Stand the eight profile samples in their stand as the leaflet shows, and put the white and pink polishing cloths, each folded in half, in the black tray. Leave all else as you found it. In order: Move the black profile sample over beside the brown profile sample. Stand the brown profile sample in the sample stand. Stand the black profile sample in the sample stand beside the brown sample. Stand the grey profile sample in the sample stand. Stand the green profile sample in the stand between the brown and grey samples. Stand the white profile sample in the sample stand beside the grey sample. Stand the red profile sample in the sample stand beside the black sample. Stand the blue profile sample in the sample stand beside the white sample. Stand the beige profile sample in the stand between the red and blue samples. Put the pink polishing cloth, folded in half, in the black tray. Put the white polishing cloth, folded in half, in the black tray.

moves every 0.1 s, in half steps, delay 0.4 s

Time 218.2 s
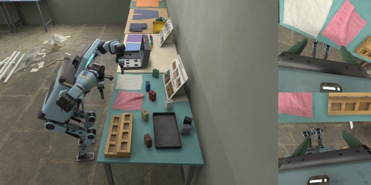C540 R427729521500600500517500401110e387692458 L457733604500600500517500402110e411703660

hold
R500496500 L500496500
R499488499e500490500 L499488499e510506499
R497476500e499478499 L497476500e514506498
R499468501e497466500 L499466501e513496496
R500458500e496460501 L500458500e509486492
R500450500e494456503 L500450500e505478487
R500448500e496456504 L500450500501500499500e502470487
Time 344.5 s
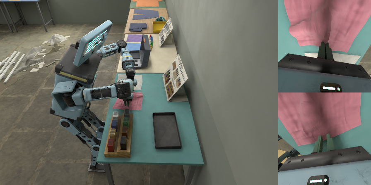C540 R466786549499600500597501476022e471689482 L476785593500600500403500524002e454702662

R500520500e501508507
R500514500e500506506
hold
hold
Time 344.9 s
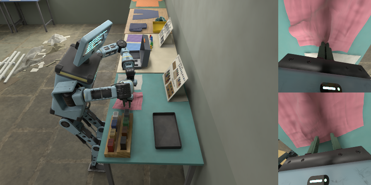C540 R466789549499600500597501476038e471691483 L476785593500600500403500524002e454702662

hold
hold
hold
R500502500
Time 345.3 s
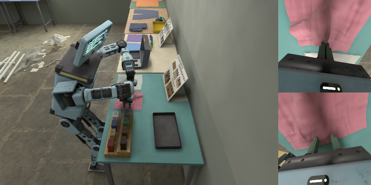C540 R466791549499600500597501476038e471692484 L476785593500600500403500524002e454702662

R500506500
R500508500
R500506500
R500506500
hold
R499506499499500501500
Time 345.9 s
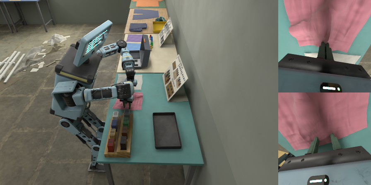C540 R466792549499600500597501476038e471693484 L476785593500600500403500524002e454702662

hold
hold
hold
hold
R499508499500500500490
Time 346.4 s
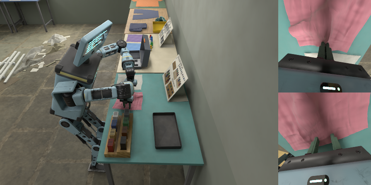C540 R466792549499600500597501476038e471693484 L476785593500600500403500524002e454702662

R499506499500500500490
R500506497499500501490
R501506499499500501490
R500506500500500500490
hold
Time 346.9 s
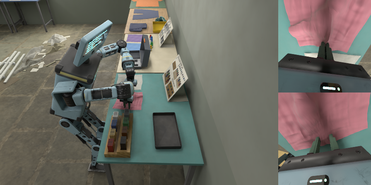C540 R466792550499600500597501476029e471693484 L476785593500600500403500524002e454702662

R499506499500500500497
hold
R499506499499500501503
hold
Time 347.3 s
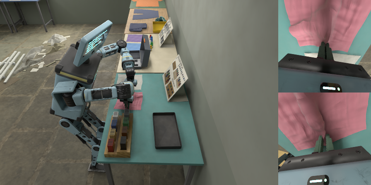C540 R466792550499600500597501476011e471694484 L476785593500600500403500524002e454702662

hold
hold
hold
hold
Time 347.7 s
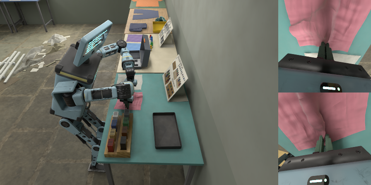C540 R466792550499600500597501476008e471694484 L476785593500600500403500524002e454702662

R499502499500500500495
R500504497
R500502497
R500500497
R499496499
R500490500
R500482500
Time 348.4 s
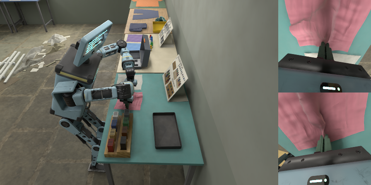C540 R466792550499600500597501476002e471693484 L476785593500600500403500524002e454702662

R499474501
R499468501
R500468500
R500480500
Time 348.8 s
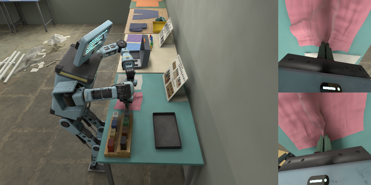C540 R466791549499600500597501476002e471693483 L476785593500600500403500524002e454702662

hold
hold
hold
R500486500 L500486500
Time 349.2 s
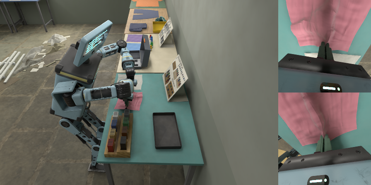C540 R466786549499600500597501476002e471689482 L476785593500600500403500524002e454702662

R500466500 L500466500
R500442500e493458490 L500442503
R497426500e491448487 L499426501
R499416499e489450480 L500418500
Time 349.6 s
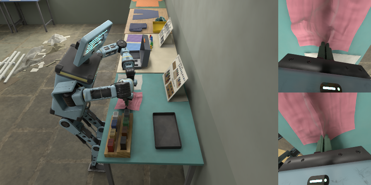C540 R466784549499600500597501476002e471688482 L476785593500600500403500524002e454702662

R503420494500498503500e490458474 L502420496500498503500
R515434484500490503500e491470467 L502434487500488503500
R529452473501480501500e493482463 L501452480500480500500
R541466465501472501500e495492459 L500466470500472500500
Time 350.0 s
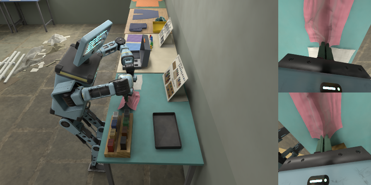C540 R466773549499600500597501476002e470680479 L476773593501600500403501524002e452697664

R547472459500468500500e495496456 L499472466500468500500
R545478461500470500500e496502463 L500478465500470500500
R541480468500474500500e496502469 L500480467500474500500
R538480473500476500500e495498474 L501480469500476500500
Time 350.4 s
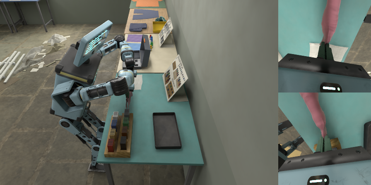C540 R471757545498600500599502487002e468674472 L476758590500600500401500514002e452690663

R535482473500476500500e495498477 L501482469499476499500
R532484476500478500500 L500484470499478499500
R529484481500480500500 L500484473500482500500
R517492489 L499492484500488500500
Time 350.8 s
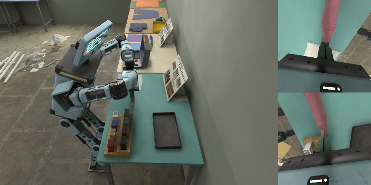C540 R481752537499600500600501508002e467673464 L476753582500600500400500492002e456687657

R507498496500496500500 L500498494500496500500
R500500500
hold
hold
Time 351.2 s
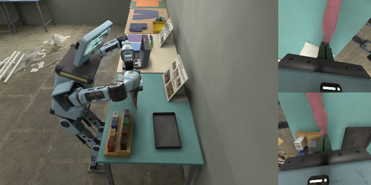C540 R487749532499600500597501523002e466674460 L476750577500600500402500478002e460684652

hold
hold
B503500498
B513501490
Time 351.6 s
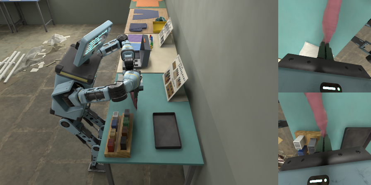C540 R488749532499600500597501524002e466674459 L476749576500600500403500476002e461684651

L503500500 B527503478
B541504466
B551505458
B557505454
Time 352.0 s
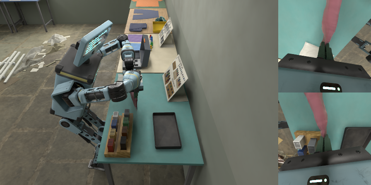C540 R488748531500600500597501524002e466674459 L476749576500600500403500477002e461684651

B557505454
B553504457
B545503463
B533503473
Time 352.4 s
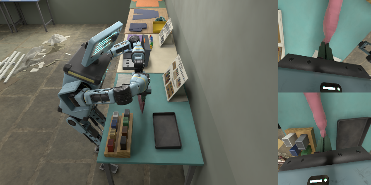C540 R506749520499600500599501513002e474674452 L499749566500600500401500487002e487684644

B518502485
hold
hold
hold
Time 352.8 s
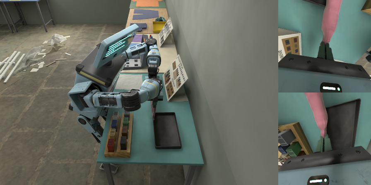C540 R525749504499600500600501501002e485674440 L524750550500600500400500500002e523684629

hold
hold
hold
hold
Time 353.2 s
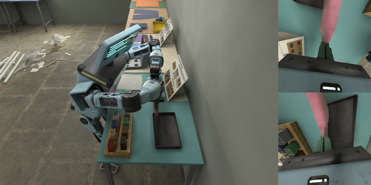C540 R526748503499600500600501499002e487674438 L525749549500600500400500501002e530684625

hold
hold
hold
hold
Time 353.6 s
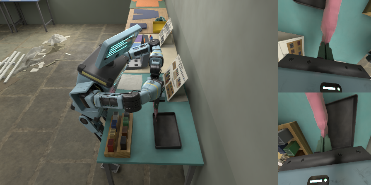C540 R527749502499600500600501499002e487674438 L526749549500600500400500501002e530684625

hold
hold
hold
hold
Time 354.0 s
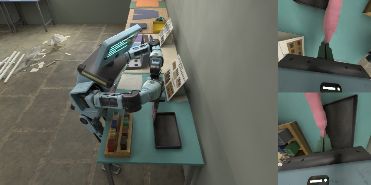C540 R527749502499600500600501499002e487674438 L526749548500600500400500501002e530684625

hold
hold
hold
hold
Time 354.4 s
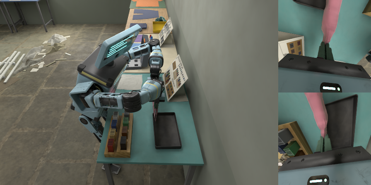C540 R527749502499600500600501499002e487674438 L526749548500600500400500501002e530684625

hold
hold
hold
hold
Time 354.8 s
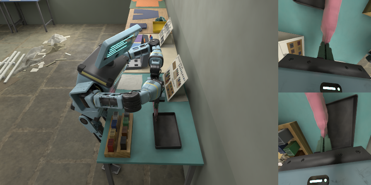C540 R527749502499600500600501499002e487674438 L526749548500600500400500501002e530684625

hold
hold
hold
hold
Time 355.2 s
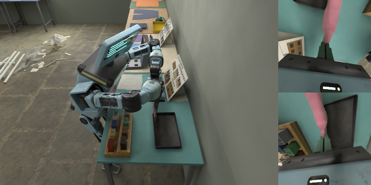C540 R527749502499600500600501499002e487674438 L526749548500600500400500501002e530684625

hold
hold
hold
hold
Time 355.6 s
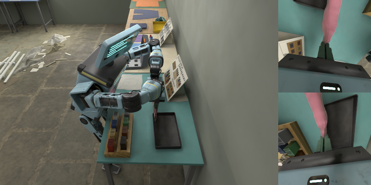C540 R527749502499600500600501499002e487674438 L526749548500600500400500501002e530684625

R494502484 L496502484
R489504464 L491504464
R483506440 L484504439
R476506421e459500438 L478506420
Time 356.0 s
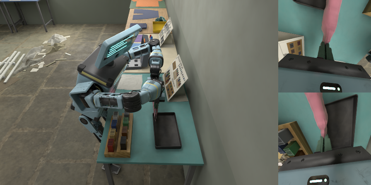C540 R527749502499600500600501499002e487674438 L526749548500600500400500501002e530684625

R472508411e447498431 L474508410
R471508410501500501500e445506431 L474508407
R470510408e440512433 L474508407
R471510410e437512438 L474508407
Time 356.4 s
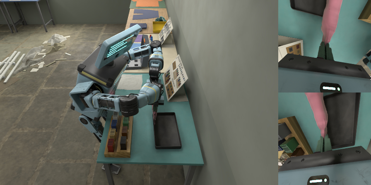C540 R524750493499600500600501499002e483674431 L523750539500600500400500501002e532684617

R478516417e445514447 L479516413
R489526429e458516460 L490524427
R510538455 L514538457499500499500
R533550483 L536550486
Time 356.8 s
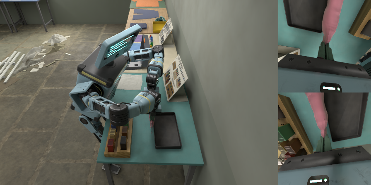C540 R519751475499600500600501499002e471675416 L518752521500600501400500501002e535684596

R554544499 L552544501e503522503
R562534502 L561534504
R565526500 L565528503
R565528500 L565530503
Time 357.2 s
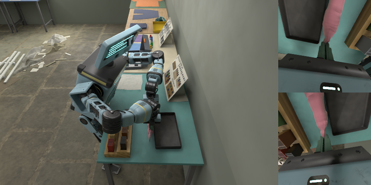C540 R518758459499600500600501499002e463679408 L517759505500600500400500501002e535688580

R565530500 L565530503
R562534500e540522537 L562534502
R559538500 L561538501
R557540499 L558542501e498522489
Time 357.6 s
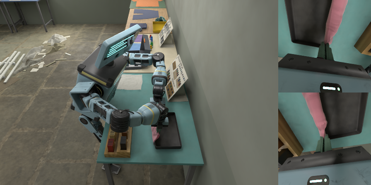C540 R530765460499600500600501499002e471685414 L529766506500600500400500501002e535693581

R555544501 L552546501
R551548499 L550548501
R543548499 L542548502
R538542500 L538542500
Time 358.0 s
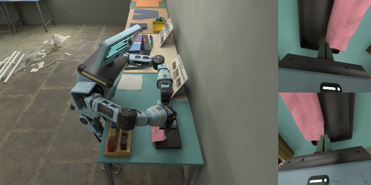C540 R543773460498600500600502499002e480691422 L543773506500600500400500501002e535699581

R530536500 L530538500
R521530499 L521530499
R513516499 L511516500
hold
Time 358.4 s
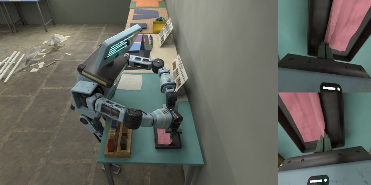C540 R555784460499600500600501499002e487700431 L555785506500600500400500501002e534706578

R500500500
hold
R500500500500500500520 L500502500500500500520
hold
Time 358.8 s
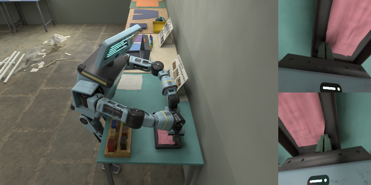C540 R559789460499600500600501499002e490706437 L559790506501600500400501501002e533710575

L500500500
hold
hold
hold
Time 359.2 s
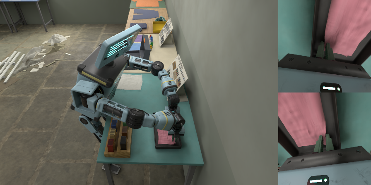C540 R559789460499600500600501499018e490706437 L558790506501600500400501501015e533710576

hold
L500498500
R500498500
R500494500 L500494500
R500488500 L500490500
R500480500 L500480500
R500472500e497478494 L500472500
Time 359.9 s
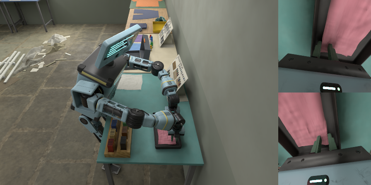C540 R559789460499600500600501499022e490706437 L558790506501600500400501501022e533710576

R500462500e496470493 L500462500
R500458500 L500456500
R499460501 L500458500e503472503
R499466501 L500468500e501476501
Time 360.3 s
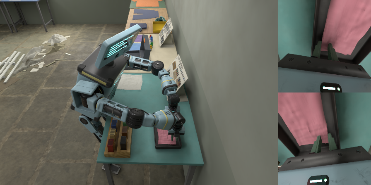C540 R559787460499600500600501499022e490705436 L558787506501600500400501501022e534709576

R500480500 L500482500
R500496500
L500498500
hold
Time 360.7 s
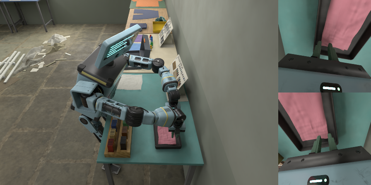C540 R559778460499600500600501499022e489699435 L558779506501600500400501501022e534704578

hold
hold
R500484500 L500484500
R500464500 L500464500
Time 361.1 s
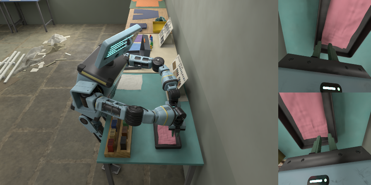C540 R559776460499600500600501499022e489698434 L558776506501600500400501501022e535702578

R499438501 L499438501
R495424510501500499500 L497424508501502501503
R482430536501508499500e490450493 L494432538500508500500e507456546
R465454562500514500504 L487458572500516500500e508462580
